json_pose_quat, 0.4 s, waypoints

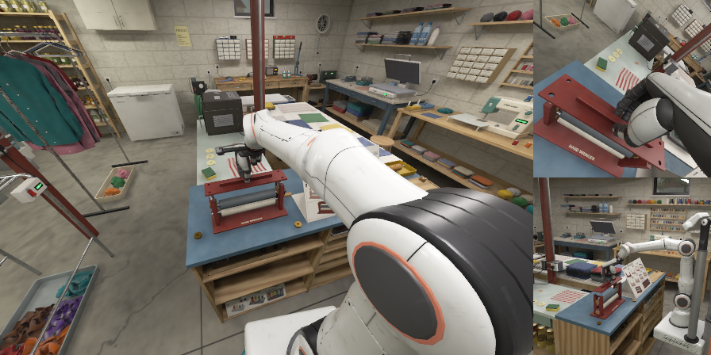R 602 136 230, 1 0 -100, 98 19 1, 12, tips 21 49 176, 33 82 178, 8 82 178, -14 61 80, -31 59 72. Base. Camera 27 143 676, 77 -13 -62, -16 -99 0
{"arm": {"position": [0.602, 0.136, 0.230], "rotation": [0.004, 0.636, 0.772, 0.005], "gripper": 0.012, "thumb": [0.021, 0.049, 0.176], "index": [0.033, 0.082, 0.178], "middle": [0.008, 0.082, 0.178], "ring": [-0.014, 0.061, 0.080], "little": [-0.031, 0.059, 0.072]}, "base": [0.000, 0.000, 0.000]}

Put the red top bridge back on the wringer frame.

{"arm": {"position": [0.603, 0.135, 0.225], "rotation": [0.007, 0.636, 0.771, 0.007], "gripper": 0.000, "thumb": [0.024, 0.079, 0.164], "index": [0.030, 0.067, 0.172], "middle": [0.008, 0.067, 0.171], "ring": [-0.014, 0.061, 0.079], "little": [-0.030, 0.059, 0.073]}}
